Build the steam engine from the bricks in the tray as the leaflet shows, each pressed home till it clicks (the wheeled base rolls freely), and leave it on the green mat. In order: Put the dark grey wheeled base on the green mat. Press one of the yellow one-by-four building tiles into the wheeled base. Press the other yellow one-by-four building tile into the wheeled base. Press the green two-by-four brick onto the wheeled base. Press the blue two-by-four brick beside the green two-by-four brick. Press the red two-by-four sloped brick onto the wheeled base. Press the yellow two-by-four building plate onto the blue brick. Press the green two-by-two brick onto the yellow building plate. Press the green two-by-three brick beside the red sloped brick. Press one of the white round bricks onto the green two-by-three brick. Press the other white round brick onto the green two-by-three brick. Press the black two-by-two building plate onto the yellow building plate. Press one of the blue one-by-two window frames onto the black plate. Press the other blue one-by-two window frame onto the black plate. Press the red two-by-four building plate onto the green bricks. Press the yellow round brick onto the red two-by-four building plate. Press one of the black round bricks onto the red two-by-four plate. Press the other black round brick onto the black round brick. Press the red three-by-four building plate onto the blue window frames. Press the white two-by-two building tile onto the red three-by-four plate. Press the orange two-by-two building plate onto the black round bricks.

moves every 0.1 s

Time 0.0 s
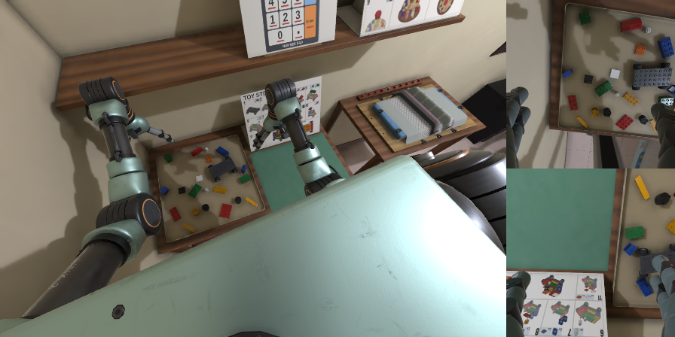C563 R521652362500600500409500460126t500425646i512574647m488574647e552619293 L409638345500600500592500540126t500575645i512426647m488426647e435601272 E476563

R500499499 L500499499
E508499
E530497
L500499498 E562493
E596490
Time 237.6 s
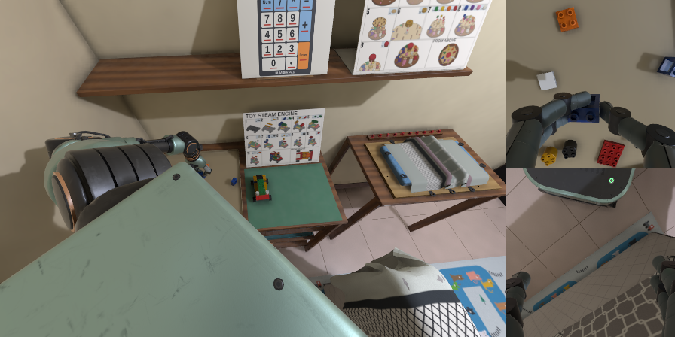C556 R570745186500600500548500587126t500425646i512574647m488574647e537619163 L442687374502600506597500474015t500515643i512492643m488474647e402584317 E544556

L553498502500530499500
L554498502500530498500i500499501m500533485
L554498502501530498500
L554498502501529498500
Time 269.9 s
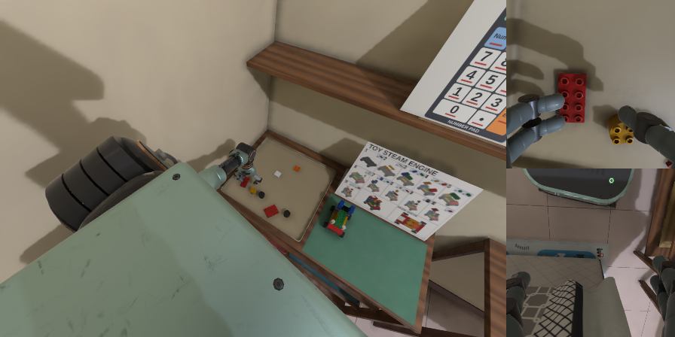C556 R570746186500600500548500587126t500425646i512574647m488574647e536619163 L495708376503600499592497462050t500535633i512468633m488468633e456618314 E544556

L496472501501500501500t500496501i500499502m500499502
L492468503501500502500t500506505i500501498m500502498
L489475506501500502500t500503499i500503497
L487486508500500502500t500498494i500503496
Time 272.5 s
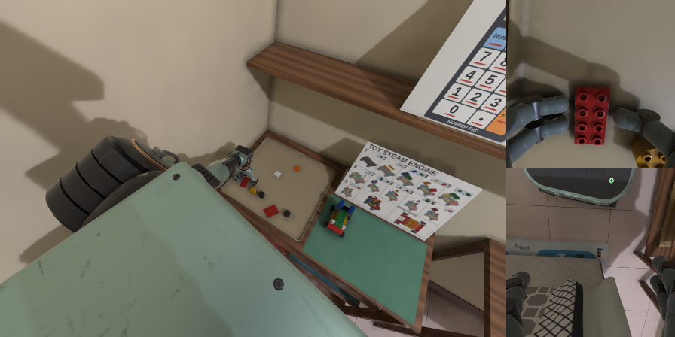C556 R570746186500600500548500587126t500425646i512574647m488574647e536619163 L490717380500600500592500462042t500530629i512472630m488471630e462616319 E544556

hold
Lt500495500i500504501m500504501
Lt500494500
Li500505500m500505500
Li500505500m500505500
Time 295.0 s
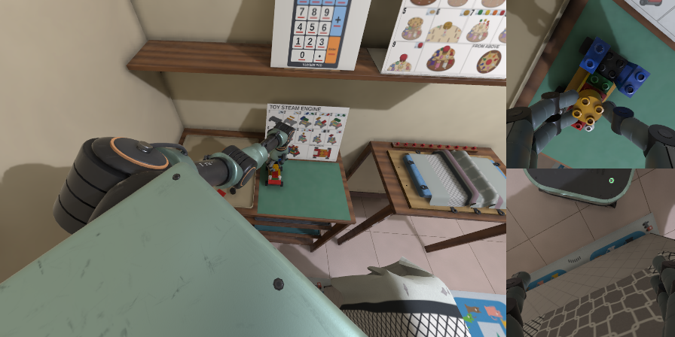C556 R569746186500600500548500587126t500425646i512574647m488574647e536619163 L530691387497600499589503545022t500519644i512480646m488480646e488605326 E544556

L500500500
L499501500
L499503499
L499503499
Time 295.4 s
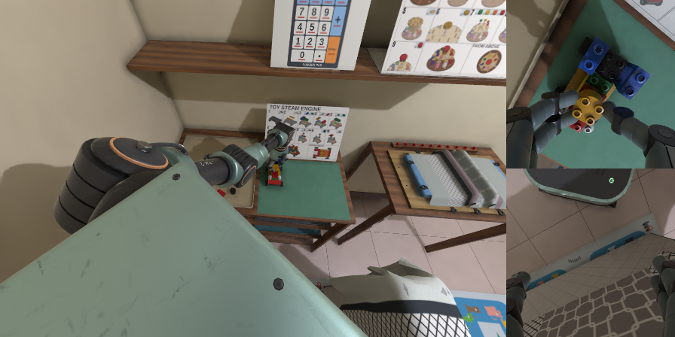C556 R569746186500600500548500587126t500425646i512574647m488574647e536619163 L530692387497600499589503545022t500519644i512480646m488480646e489604327 E544556

L499503499
L499504498
L499506498t500477490i500520493
L499507498499500500500
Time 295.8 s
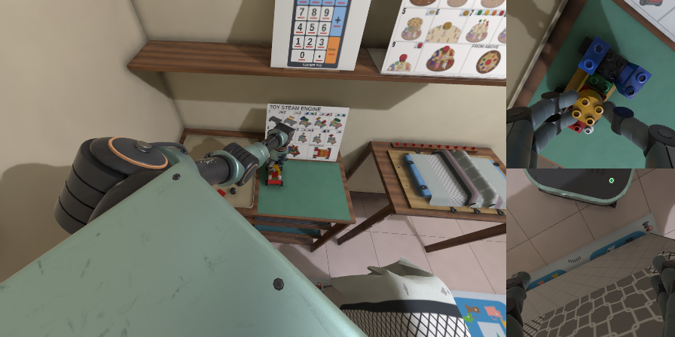C556 R570746186500600500548500587126t500425646i512574647m488574647e536619163 L530692388498600499589503545022t500519644i512480646m488480646e490603328 E544556

L499507498
L499507499
L499508498
L499508497
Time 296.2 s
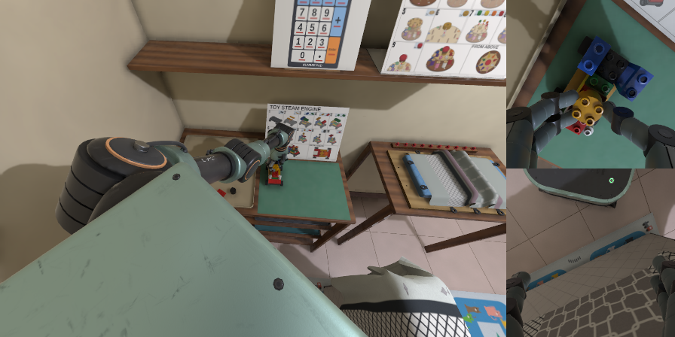C556 R570746186500600500548500587126t500425646i512574647m488574647e536619163 L530693389498600499589503545022t500519644i512480646m488480646e492601330 E544556

hold
hold
hold
Lt500476489
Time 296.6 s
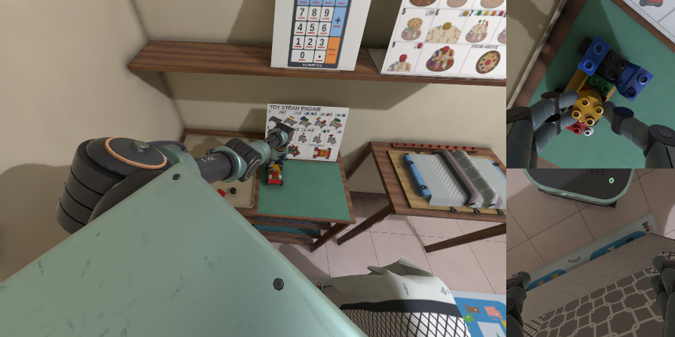C556 R570746186500600500548500587126t500425646i512574647m488574647e536619164 L530693389498600499589503545022t500519644i512479646m488480646e492601330 E544556

hold
L499507496t500485494i500512496m500513496
L499502498500500500500t500497500i500502500m500502500
L499499499t500501500i500499500m500499500
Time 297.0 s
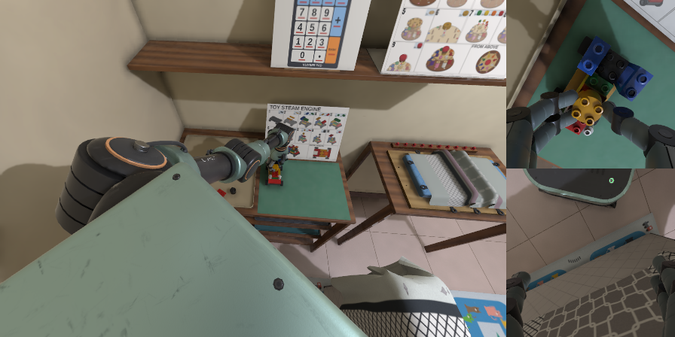C556 R570746186500600500548500587126t500425646i512574647m488574647e536619164 L530693389498600499589503545023t500519644i512479646m488479646e491602330 E544556

L499499500t500503500i500498500m500498500
L499499499t500503500i500497500m500497500
L499498498t500507500i500495500m500495500
L499493498t500507500i500494500m500495500
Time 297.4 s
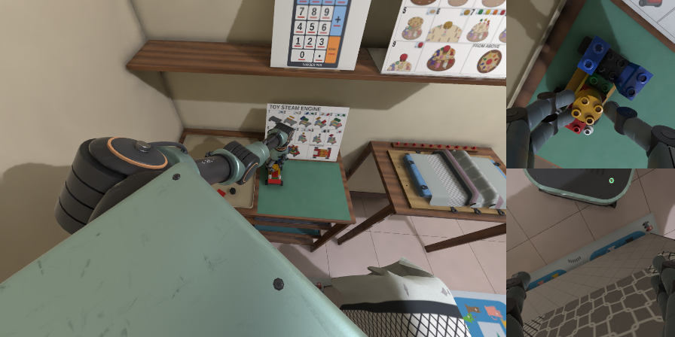C556 R569745186500600500548500587126t500425646i512574647m488574647e536619162 L530692388497600499589503545032t500523645i512475646m488475646e490603328 E544556

L498482499i500497500
L490475498t500503500
L473477495t500502501
L457483492500501500500
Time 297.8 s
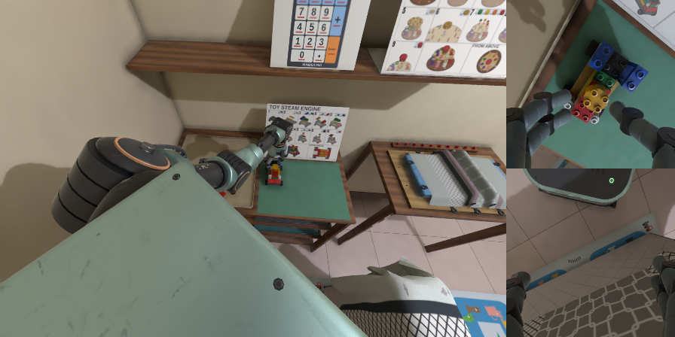C556 R569746186500600500548500587126t500425646i512574647m488574647e536619162 L525684387498600499589502545041t500529645i512472646m488472646e481609324 E544556

L445490490
L438496488500502499500
L432499487500502499500
L431500487500503499500
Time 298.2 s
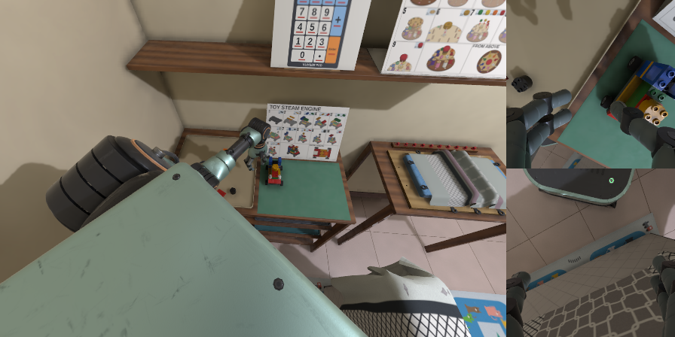C556 R569745186500600500548500587126t500425646i512574647m488574647e536619163 L502682383499600500590501543041t500530646i512472646m488472646e457616318 E544556

L432500487
L432501487499503500500
L433502487
L434504488500502499500
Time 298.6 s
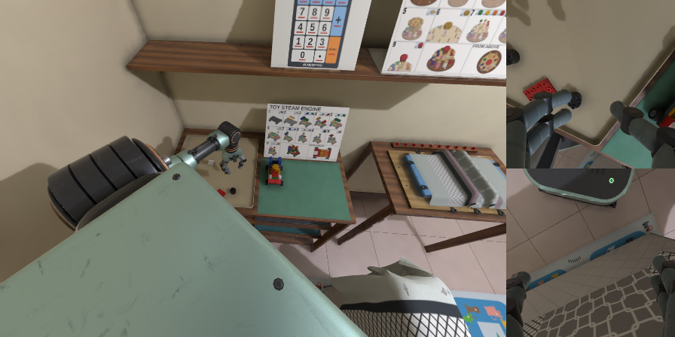C556 R570745186500600500548500587126t500425646i512574647m488574647e536619163 L474683378499600500592501539041t500530646i512472646m488472646e428609316 E544556

L435507488500502499500
L436510488500503499500
L440516488
L447521490500501500500
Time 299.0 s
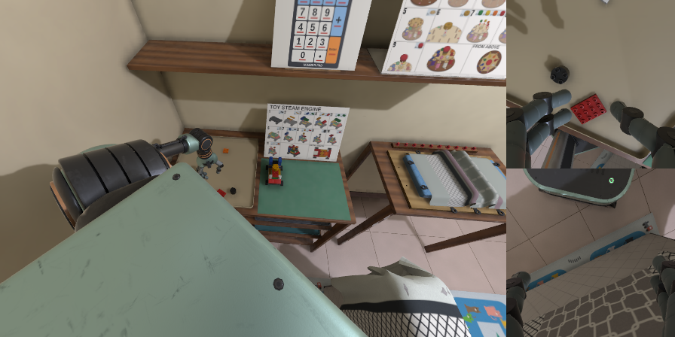C556 R570745186500600500548500587126t500425646i512574647m488574647e537619163 L449687373500600500593500536041t500530646i512472646m488472646e407592316 E544556

L462524493500501500500
L478524496
L491517497
L498507498
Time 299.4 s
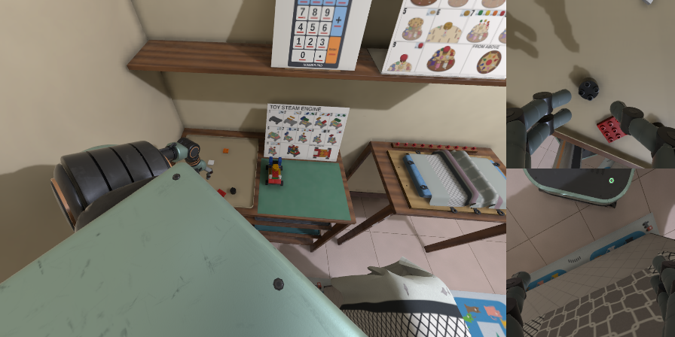C556 R570745186501600500548500587126t500425646i512574647m488574647e537619163 L437697371501600500593499536041t500530646i512472646m488472646e407594313 E544556

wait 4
L501499499
hold
L501499499
L501499499
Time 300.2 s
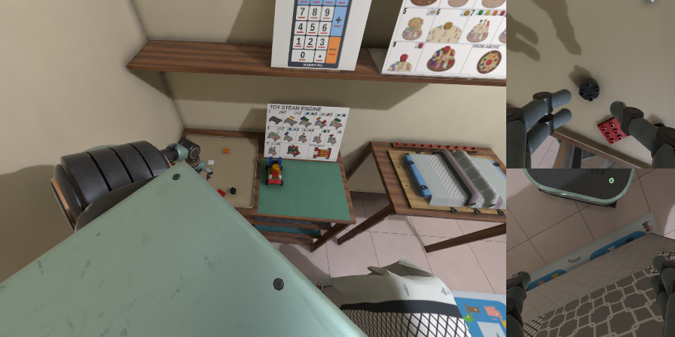C556 R570745186500600500548500587126t500425646i512574647m488574647e537619163 L437697371500600500593500536041t500530646i512472646m488472646e407594313 E544556

hold
hold
L500507499
L501516499
L501524499500501500500
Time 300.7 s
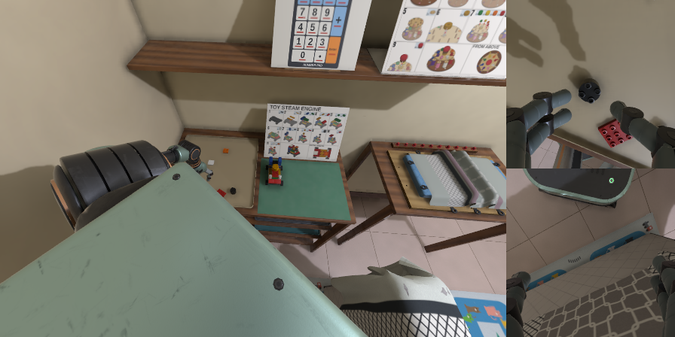C556 R570745186500600500548500587126t500425646i512574647m488574647e537619163 L437699371500600500593500536041t500530646i512472646m488472646e409597311 E544556

L501527499
L500525499
L501518499
L500507500
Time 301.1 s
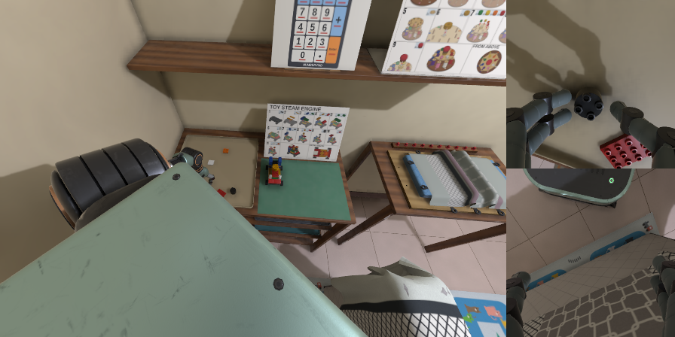C556 R570745186500600500548500587126t500425646i512574647m488574647e536619163 L437710371500600500594500535041t500530646i512472646m488472646e416605310 E544556

L500502499
hold
hold
Lt500496500i500503500m500504500
Lt500488500i500511500m500511500
